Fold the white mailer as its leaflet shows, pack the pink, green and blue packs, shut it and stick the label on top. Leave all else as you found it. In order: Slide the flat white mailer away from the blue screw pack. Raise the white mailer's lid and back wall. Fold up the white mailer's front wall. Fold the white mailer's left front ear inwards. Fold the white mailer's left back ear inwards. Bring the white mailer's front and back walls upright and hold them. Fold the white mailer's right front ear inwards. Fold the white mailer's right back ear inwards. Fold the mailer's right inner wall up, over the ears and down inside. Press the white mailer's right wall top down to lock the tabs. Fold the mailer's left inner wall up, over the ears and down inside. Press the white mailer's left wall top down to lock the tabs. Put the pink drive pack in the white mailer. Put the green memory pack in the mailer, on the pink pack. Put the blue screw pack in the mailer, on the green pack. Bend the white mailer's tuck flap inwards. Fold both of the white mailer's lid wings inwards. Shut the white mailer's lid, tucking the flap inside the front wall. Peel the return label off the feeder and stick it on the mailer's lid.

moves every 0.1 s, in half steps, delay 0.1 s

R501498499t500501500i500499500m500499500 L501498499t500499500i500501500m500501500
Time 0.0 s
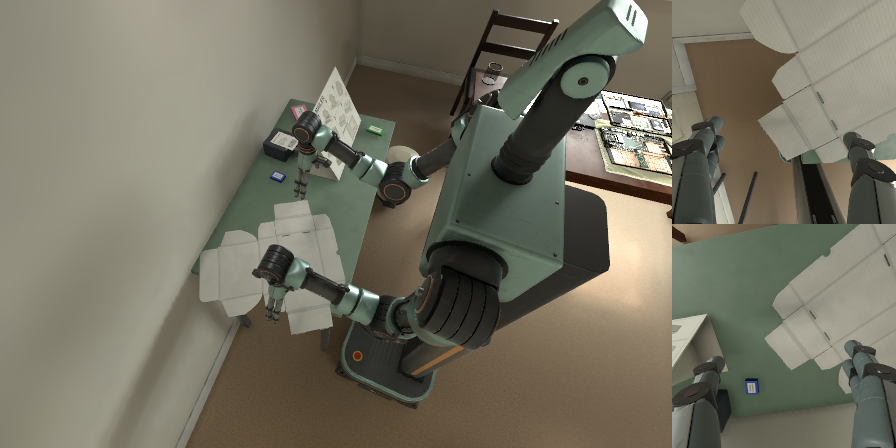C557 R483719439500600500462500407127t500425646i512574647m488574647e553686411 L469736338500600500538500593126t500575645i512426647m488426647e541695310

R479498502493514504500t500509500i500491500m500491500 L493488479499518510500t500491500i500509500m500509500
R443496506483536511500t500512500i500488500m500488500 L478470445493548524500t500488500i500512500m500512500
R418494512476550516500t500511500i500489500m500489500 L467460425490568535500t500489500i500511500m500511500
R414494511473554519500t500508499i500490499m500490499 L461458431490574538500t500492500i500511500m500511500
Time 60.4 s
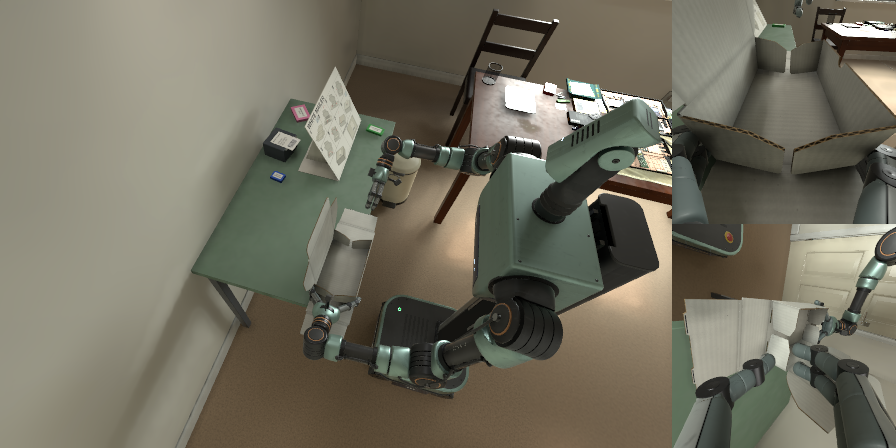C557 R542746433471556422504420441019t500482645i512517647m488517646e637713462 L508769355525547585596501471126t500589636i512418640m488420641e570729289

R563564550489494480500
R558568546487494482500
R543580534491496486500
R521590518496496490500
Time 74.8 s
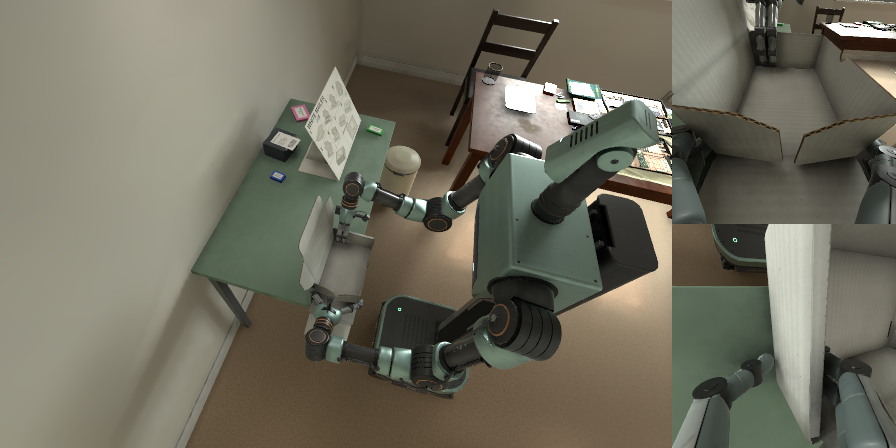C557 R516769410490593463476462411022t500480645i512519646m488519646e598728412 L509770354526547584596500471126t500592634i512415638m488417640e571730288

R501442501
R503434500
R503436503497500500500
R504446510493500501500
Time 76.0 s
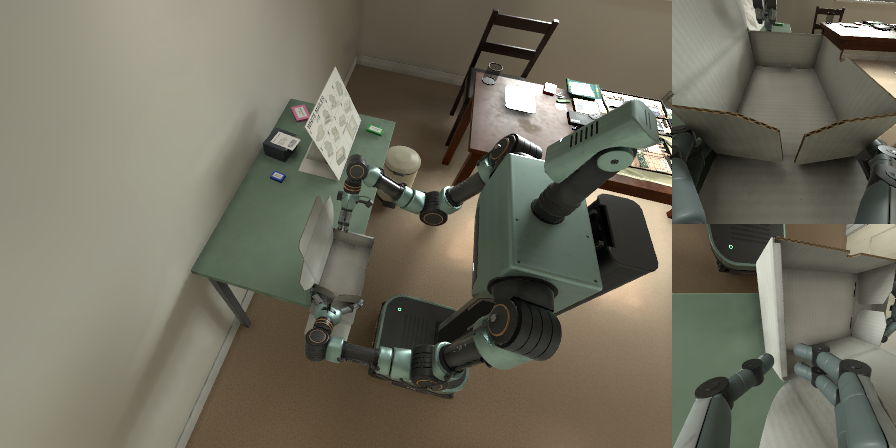C557 R516751412489591459476458413019t500482646i512518647m488518647e594727417 L509770354526547584596500471126t500592634i512415638m488417640e571730288

R503502500t500506500i500494500m500494500
R503502500t500505500i500494500m500494500
R503502500t500505500i500495500m500494500
R501502501t500505500i500494500m500494500
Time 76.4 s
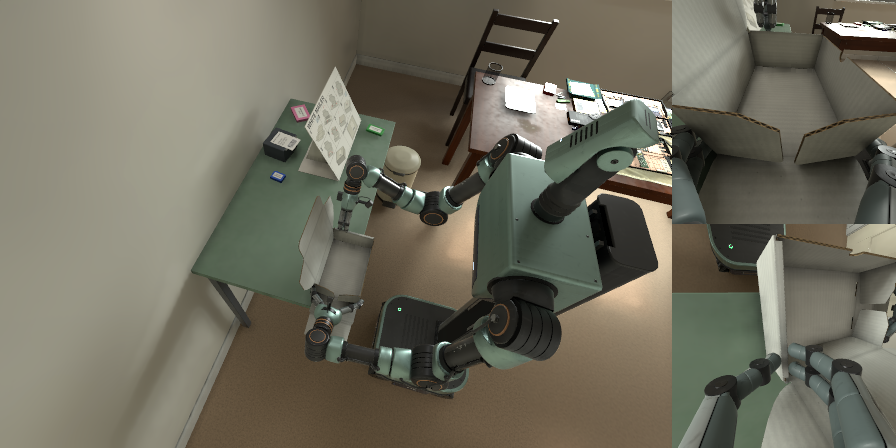C557 R516752412489591459476458413006t500489646i512512647m488511647e595727417 L509770354526547584596500471126t500592634i512415638m488417640e571730288

R501502501t500505500i500494500m500494500
R501502501t500504500i500494500
R503504500t500506498i500495498m500495498
R503510500t500513494i500490495m500489495
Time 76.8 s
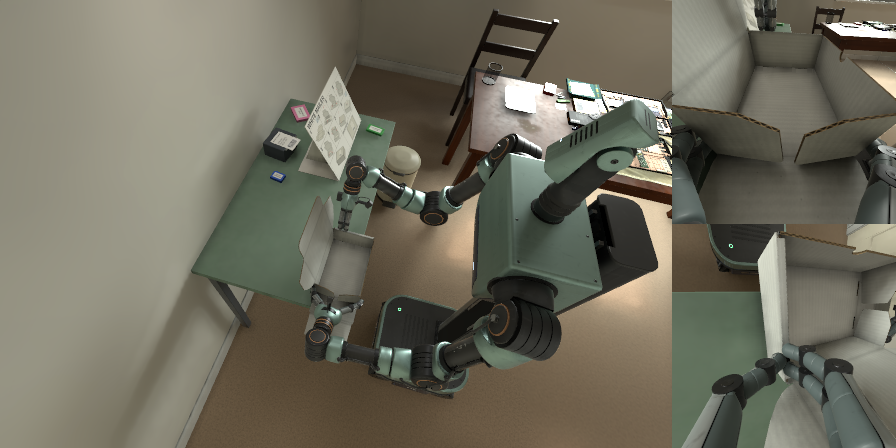C557 R516753413489591459476458413000t500494646i512506647m488506647e595727417 L509770354526547584596500471126t500592634i512415638m488417640e571730288

R503520500t500516492i500488494m500486494
R503528503t500514493m500487495 Lt500498500
R504538504t500508496i500492497m500491497
R504548504t500504498i500495498m500494498 Lt500499500
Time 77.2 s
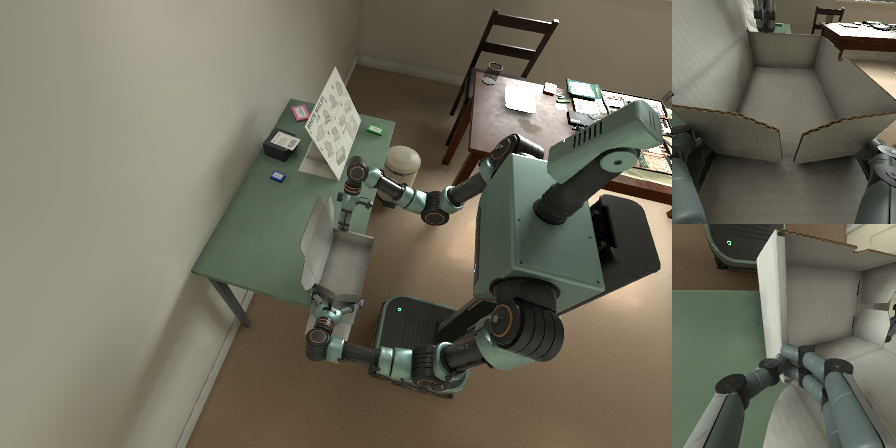C557 R516753412488590458478457413000t500499644i512505646m488505646e595727418 L510770354526547584596500471126t500591634i512414638m488417640e571729288

R503554506t500501499i500496499m500495498
R503556506 Lt500501500
R504554504m500493499 Lt500500501
hold
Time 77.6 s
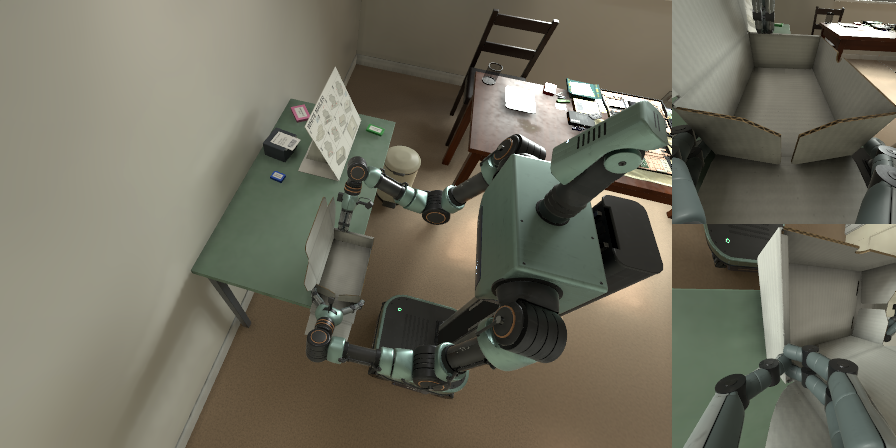C557 R516754413487589457478455413000t500499643i512508645m488507645e595727419 L510770353526547584596500471126t500591634i512415638m488416639e571729288

hold
R504534504
R504514504t500498500i500496500m500496500
R503496503t500492502i500502501m500501501
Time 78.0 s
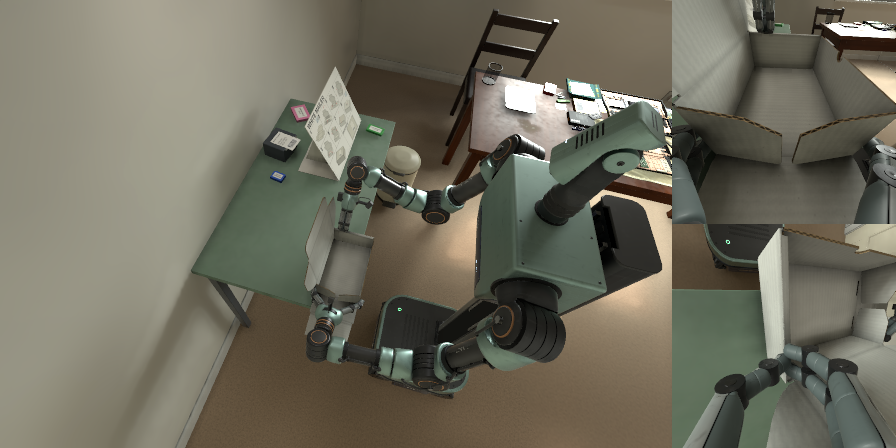C557 R516754413488590457478456413000t500498644i512508646m488508646e595727419 L510770353526547584596500471126t500591635i512415638m488416639e571730288

R504480499503504494500t500488502i500505501m500505501 Li500500501
R506478489496528484500i500506500m500506500 Li500499500
R511484480487552473500i500505500
R513492476483564466500
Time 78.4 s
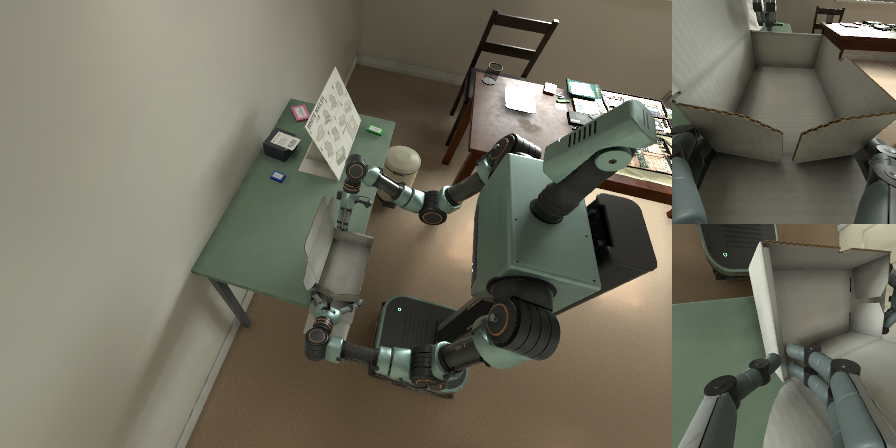C557 R516751412490590457461457419008t500487646i512512646m488512647e594727418 L509770354526547584596500471126t500591635i512415638m488416639e571730288

R510496476484564465500t500499500
R510498476483568463500
R510498476483568463500
R510496479484566465500
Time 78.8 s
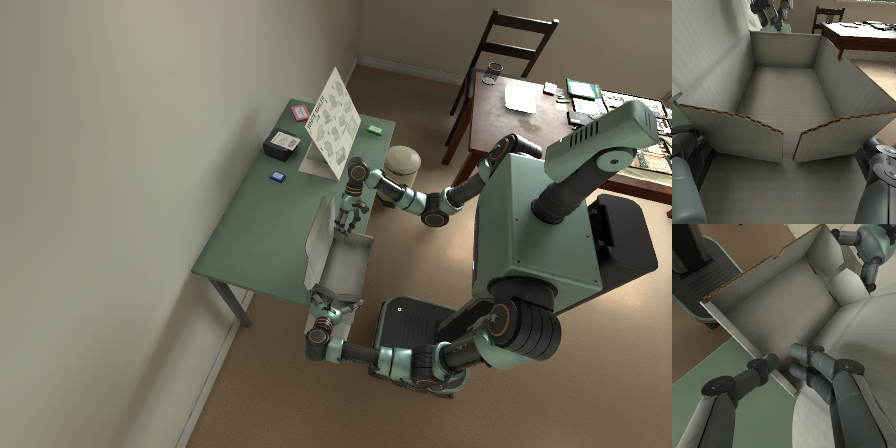C557 R518751406491586451419465453011t500486646i512514646m488513647e596727416 L509770354526547584596500471126t500591635i512415638m488416639e571730288

R510496476483566463500
R510500473481568465500
R508506469483564466500
R504526456486552472500
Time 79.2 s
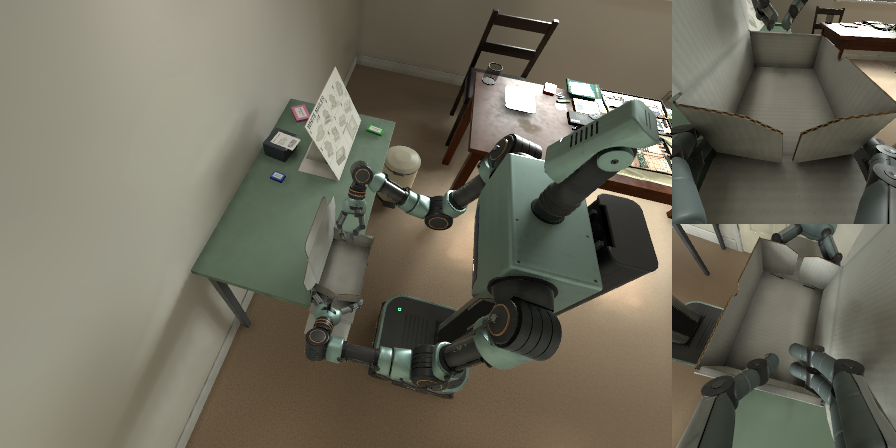C557 R520750401487583445401486502011t500486646i512514646m488513647e599729414 L509770354526547584596500471126t500591635i512415638m488416639e571730288

R495548448489538480500
R491568443490522490500
R490576451490508499500
R494568472
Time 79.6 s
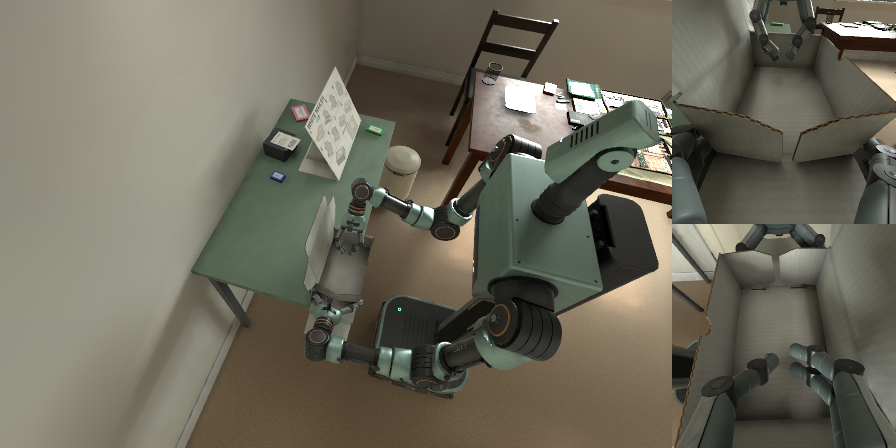C557 R518762390484579441404500526011t500486646i512514646m488513647e603730404 L509770354526547584596500471126t500591635i512415638m488416639e571730288

R501554490
R503528500501500501500 Lt500501500i500499499m500497498
hold
Rm500502502 Li500499499m500497498
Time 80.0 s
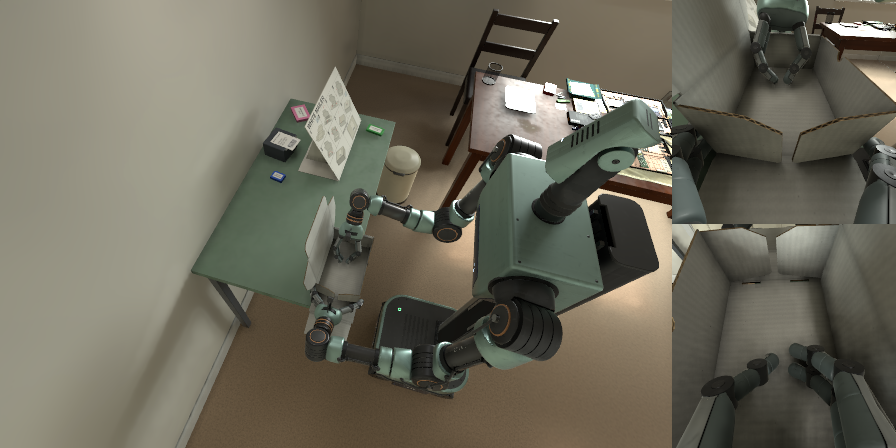C557 R517770387483578440404499526010t500486646i512514646m488512645e604730403 L510770354526547584596500471126t500591635i512414638m488415639e571730288

hold
Rm500503503 Lt500503497i500495497m500495497
Lt500505496i500491496m500491496
Rm500504503 Lt500505496i500491496m500492496
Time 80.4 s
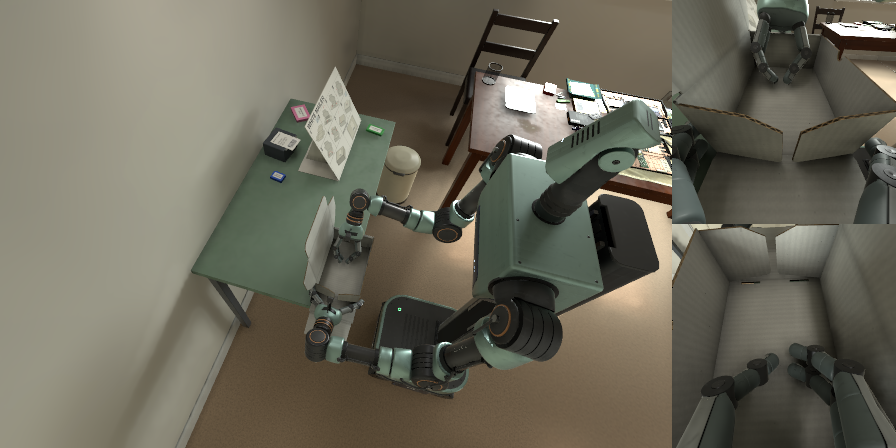C557 R517770387482578440404498526010t500486646i512514646m488511645e604730402 L509770354526547584596500471126t500593633i512411636m488411636e571730288

Rm500505504 Lt500503497i500494497m500494497
hold
Rm500506504
hold
Rm500507504
L499498499
Rm500508504 L494492483
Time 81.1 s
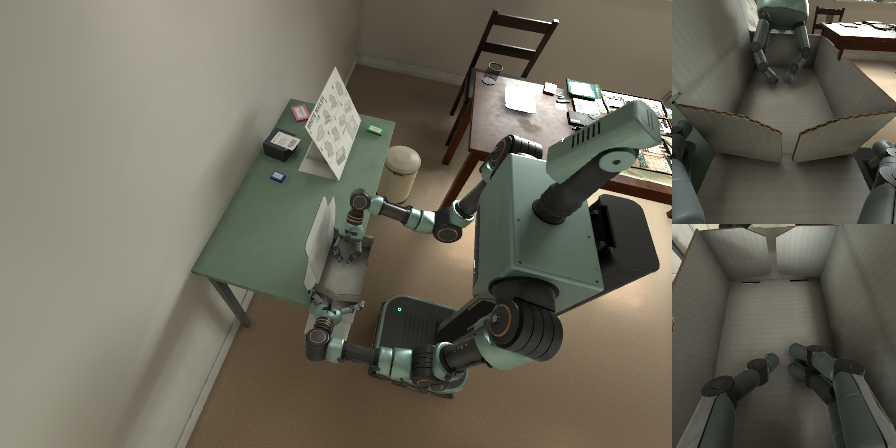C557 R517769387482578440404498526010t500486646i512514646m488511646e604730402 L509770354526547584596500471126t500597630i512404632m488403632e571730288

L491486463
L488482446
Rm500509504 L487480442
L490486462
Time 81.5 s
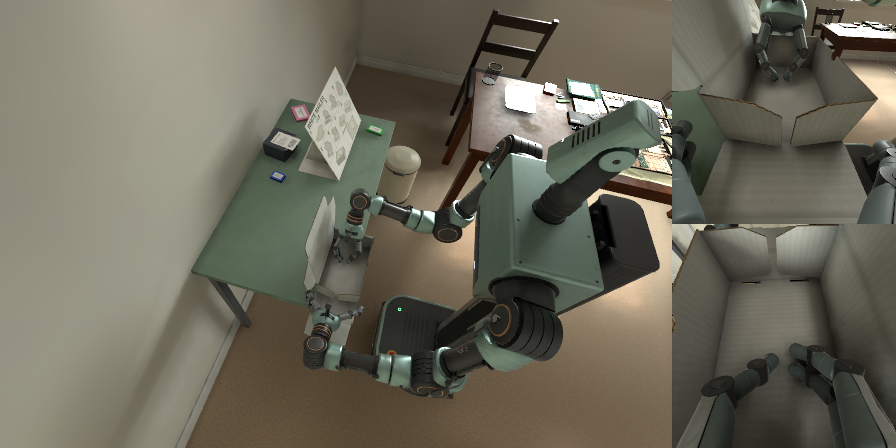C557 R517769387482578440404498526010t500486646i512514646m488511646e604730402 L508768347526547584596500471126t500597630i512404632m488403632e570729283

Rm500510504
hold
Rm500510504
Rm500511504
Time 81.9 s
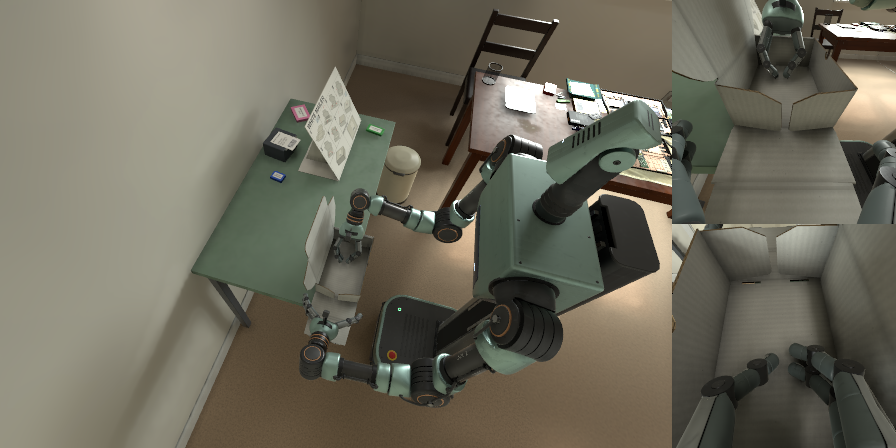C557 R517769387482578440404498526010t500486646i512514646m488512646e604730402 L506766342526547584596500471126t500597630i512404632m488403632e569727279

hold
Rm500511504
Rm500511504 L499500501
Rm500512504
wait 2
Rm500512505 L496492484503506511500t500493506i500508505m500508504
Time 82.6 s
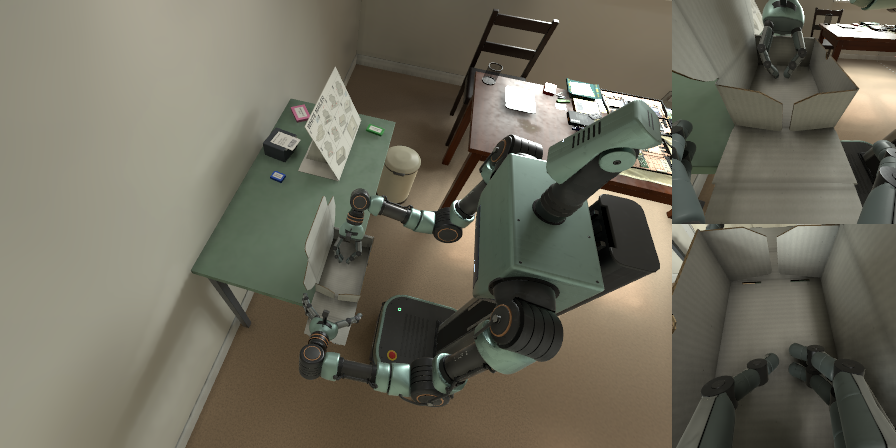C557 R517769387482578440404498526010t500486646i512514646m488512646e604730402 L506766342526547584596500471126t500597630i512404632m488403632e568727279

L491482466507514521500t500489509i500512508m500511507
Rm500513505 L490478459509516525500t500489509i500511508m500511507
L490480459509516525500t500488508i500511507m500512508
L491480460507516527500t500488508i500514508m500513508
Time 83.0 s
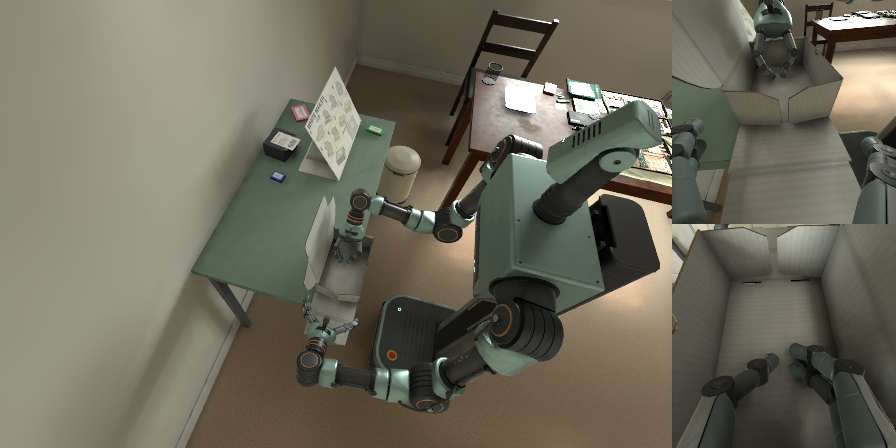C557 R517769387482578440404498526011t500486646i512514646m488512646e604730402 L504763336526547584592513464126t500588637i512413639m488412638e567726275

L493482462509516525500t500488506i500514506m500512507
L497484463509518525500t500490504i500513504m500512504
Rm500514505 L500488466507518527500t500491501i500510501m500512501
L504492470507516527500t500495500i500513500m500512500
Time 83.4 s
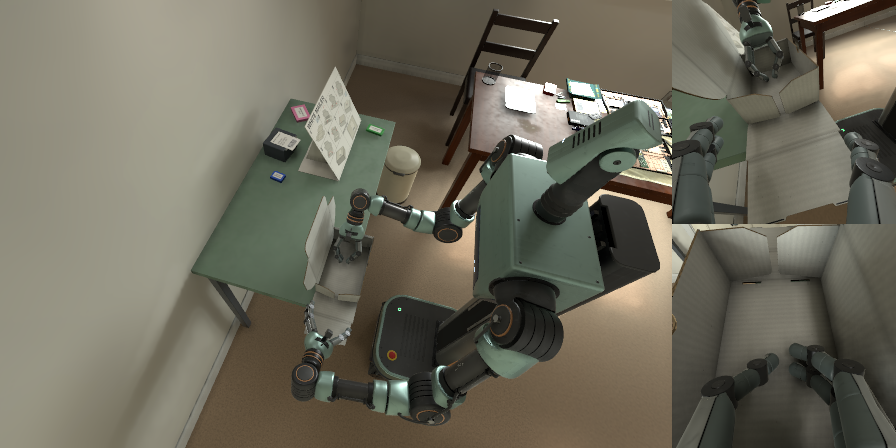C557 R517769387482578440404498526011t500486646i512514646m488512646e604730402 L503760327528547584582533454126t500574645i512428646m488426646e565723269

L507496470509516525500t500497500i500512500m500512500
L511498472509516525500t500494500i500512500m500512500
L514500474509516525500t500490500i500512500m500512500
Rm500515506 L517502477509516525500t500490500i500512500m500512500
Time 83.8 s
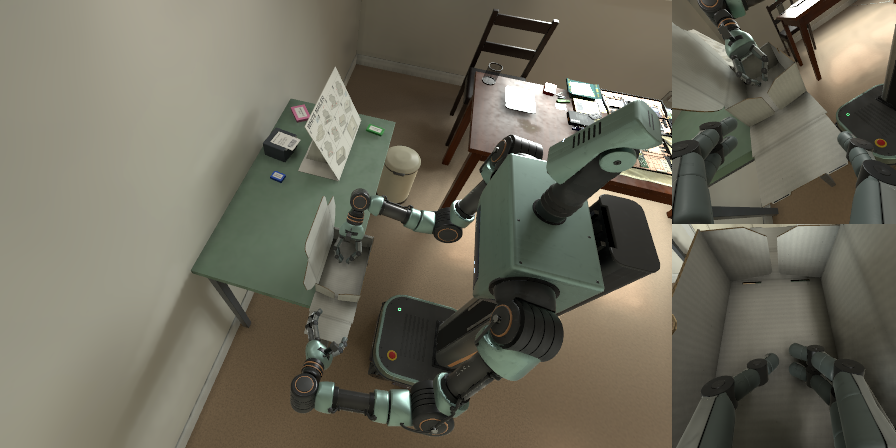C557 R517769387482578440404498526011t500486646i512514646m488512646e604730402 L504759321528547583568551448108t500568646i512443647m488442647e566721264

L517502477509516525500t500491500i500512500m500512500
L520504477507516527500t500491500i500512500m500512500
L517504477507516527500t500491500i500512500m500512500
L518506479509518525500t500490500i500512500m500512500
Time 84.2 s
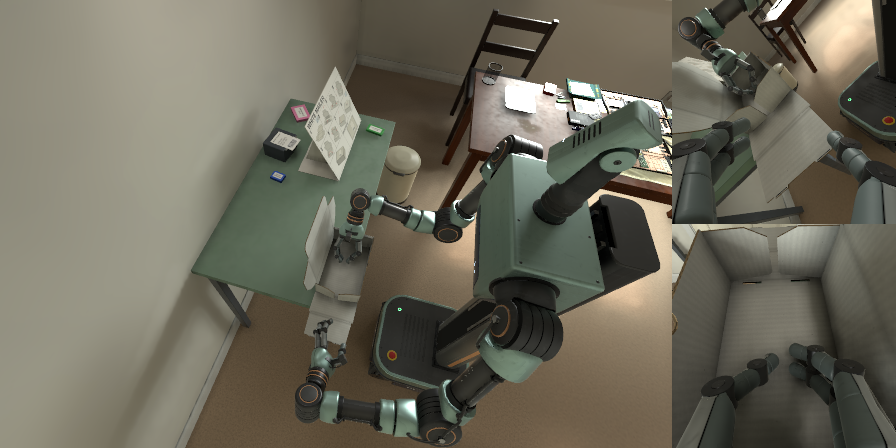C557 R517769387482578440404498526011t500486646i512514646m488513647e604730403 L508759315529548583550567444082t500555646i512457647m488456647e569720259

Rm500516505 L518504479509516525500t500490500i500512500m500512500
L520506477509516525500t500490500i500512500m500512500
L518504476507516527500t500490500i500512500m500512500
L517504477507516527500t500489500i500511500m500512500
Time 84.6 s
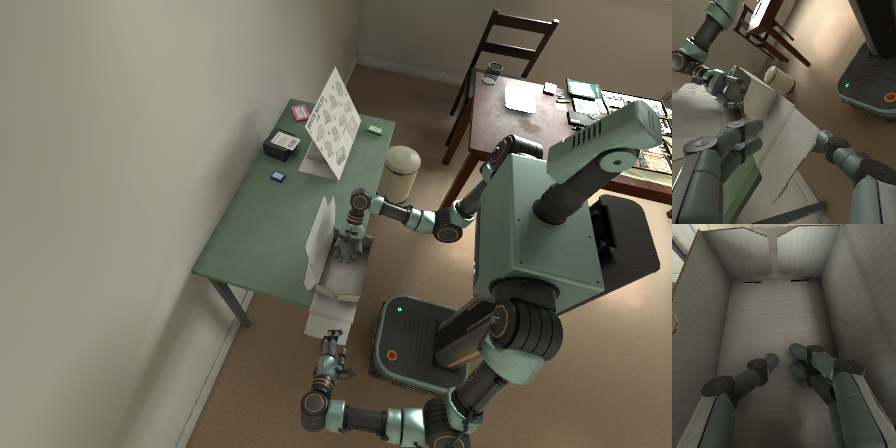C557 R518769387482578441404498526011t500486646i512514646m488513647e604730403 L512760310530548582529578444056t500544646i512471647m488470647e572719254

L518506479509516525500t500488500i500505500m500505500
L518508479509518525500t500488500i500505500m500505500
L518510479509518525500t500487500m500503500
L517518480509516525500t500496500i500502500m500501500
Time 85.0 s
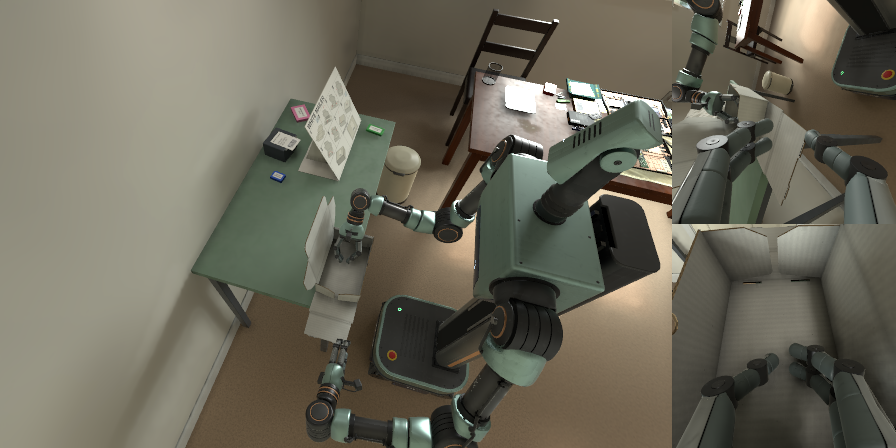C557 R518769387482578441404498526011t500486646i512514646m488513647e604730403 L516762305530549582506585447033t500530646i512481647m488480647e575717250

Rm500517504 L517528483507514524500t500493498i500506498m500507498
L510542490504512518500t500496500i500501500m500501500
L504554499503508511500t500494498i500503499m500503499
L497558509501504507500t500489497i500507498m500507498
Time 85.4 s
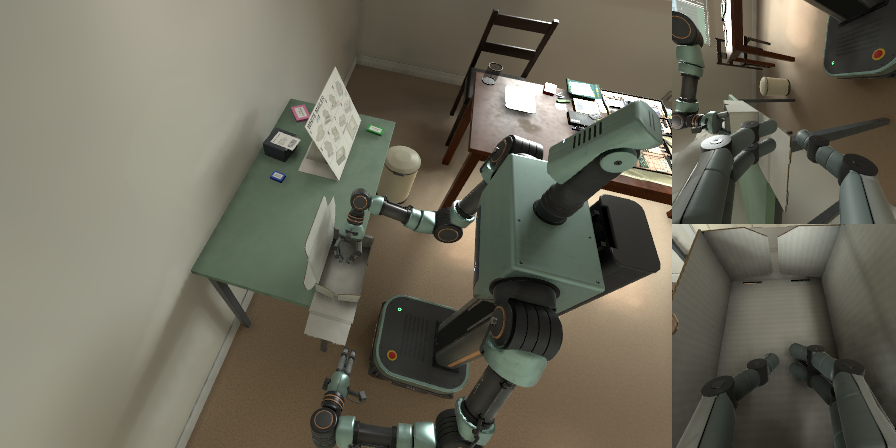C557 R518769387483578441404498526011t500486646i512514646m488514646e604730403 L519768301531550581486587453019t500521645i512485646m488485646e577717249

Rm500516505 L494558511t500499500i500498500m500498500
L493548513i500496501m500497501
L494536514t500504502
L496522513
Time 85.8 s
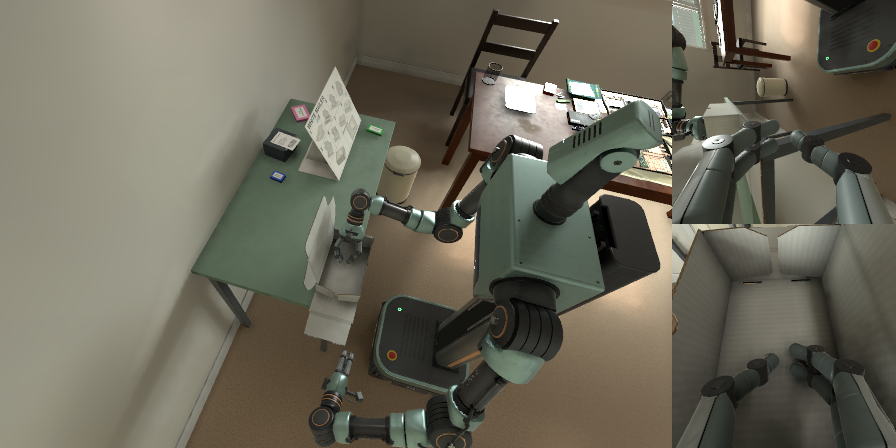C557 R518769387483578440404499526011t500486646i512514646m488514646e604730402 L518780302531549581482587454015t500517644i512485646m488485646e573721257

L497516509
L497508506
Rm500516506
hold
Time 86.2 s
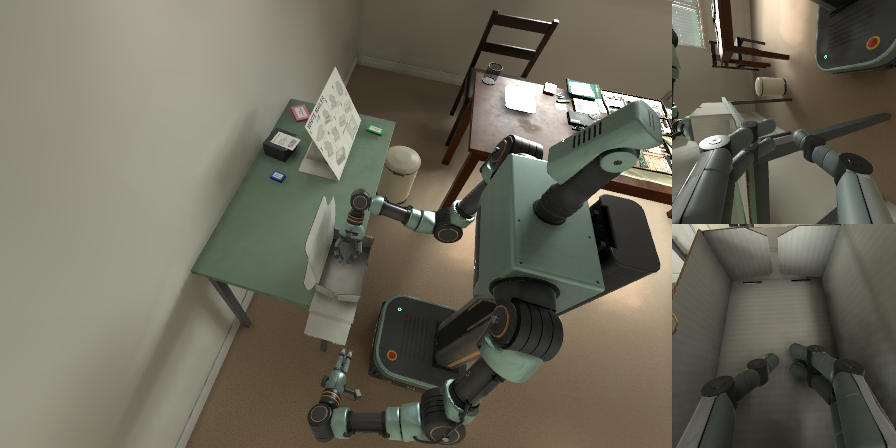C557 R518769387483578440404499526011t500486646i512514646m488514646e604730402 L518784304531550581482587454018t500519645i512483646m488483646e572722260

hold
L499498513
L497494525
L497478528
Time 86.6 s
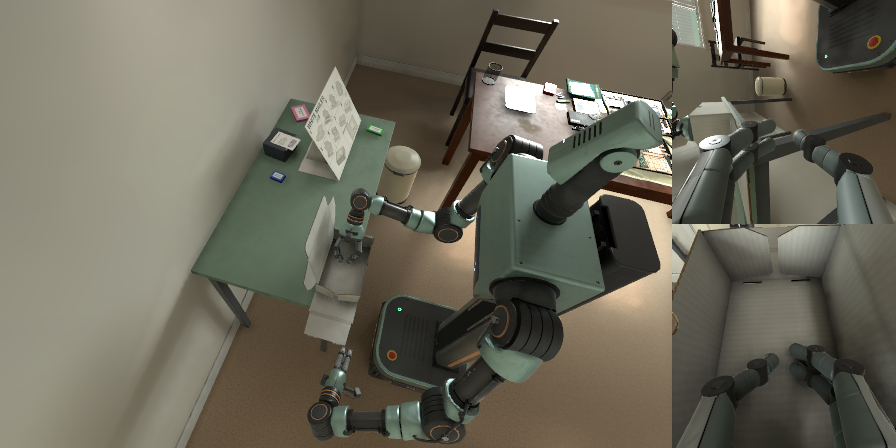C557 R518769387482578441404498526011t500486646i512514646m488513647e604730403 L517784306531550581482587453018t500519645i512483646m488484646e572722261

L497460528m500496501
L500442528496500501500m500492503
R504516499499498496500 L503430528493500501500m500490503
Rm500509503 L506428531493500501500m500489503
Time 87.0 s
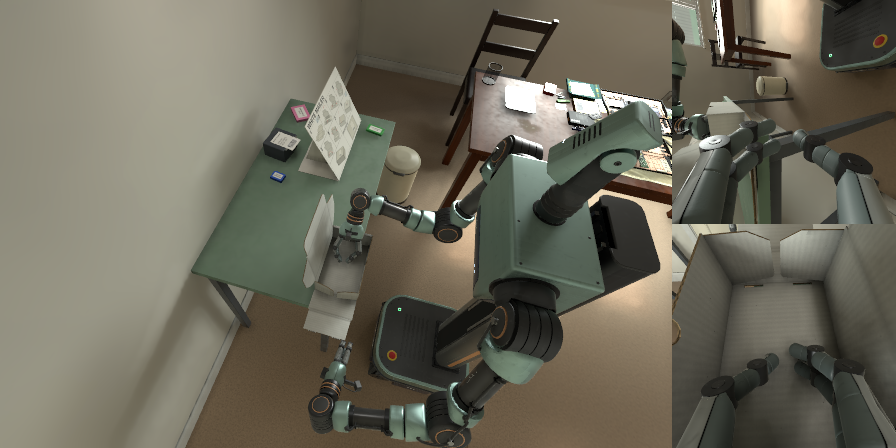C557 R517769387482579441404498526014t500486646i512514646m488519649e604730403 L517775309530551580482586452016t500519645i512483646m488488645e575722259

R506518500m500507503 L507430535493500501500m500492502
Rm500506503 L507432538492500503500
Rm500505502 L505438544493500504500
Rm500504502 L493448550494498503500
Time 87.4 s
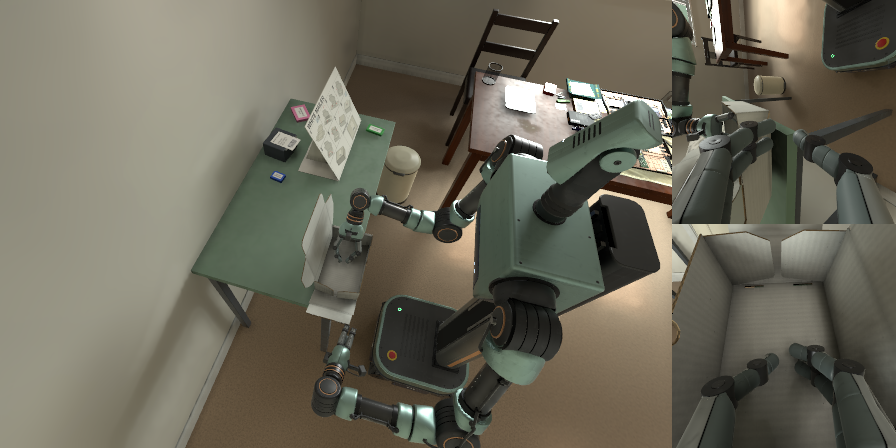C557 R517769387482578441403498526014t500486646i512514646m488519649e604730403 L518760317529557577480582447020t500519645i512483646m488480647e578721254

Rm500503502 L481454557496498501500m500499500
Rm500501501 L472462560496496501500
Rm500500501 L467470562496494501500m500501500
Rm500499501 L462480561497494500500
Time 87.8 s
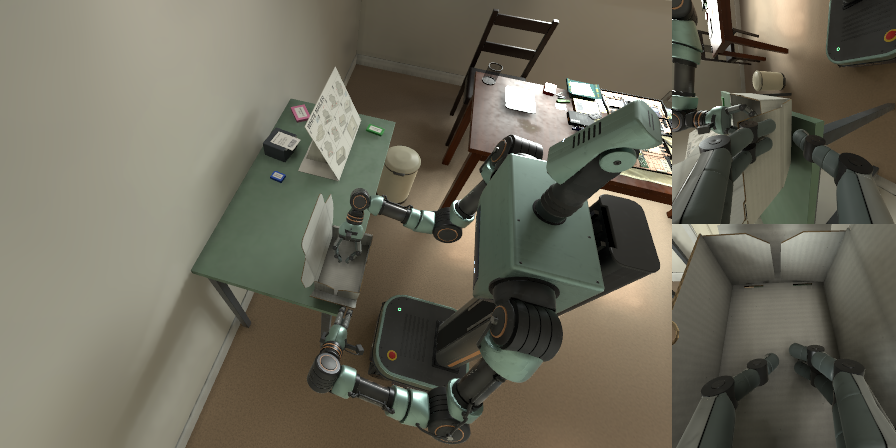C557 R517769387482578441403497526014t500486646i512514646m488519648e604730403 L514751328526560576480580443020t500519645i512483646m488480647e575723261

Rm500499501 L458488560497494500500m500501500
Rm500498501 L455494560497494500500
Rm500497501 L457498558499494501500
Rm500496500 L459502553499494501500m500500499
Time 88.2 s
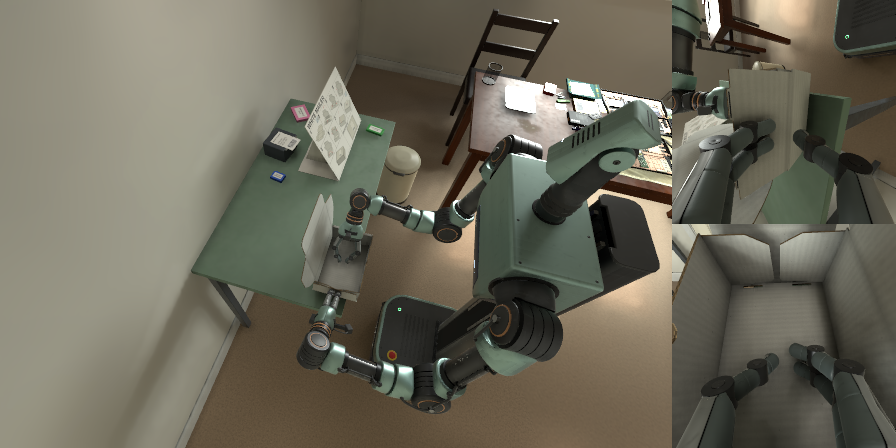C557 R517769387482578441403497526013t500486646i512514646m488518648e604730403 L505749341523561576483579441019t500519645i512483646m488482647e568726276

Rm500496500 L466502543500494500500
Rm500495500 L480500526
hold
Rm500494500 L501500501
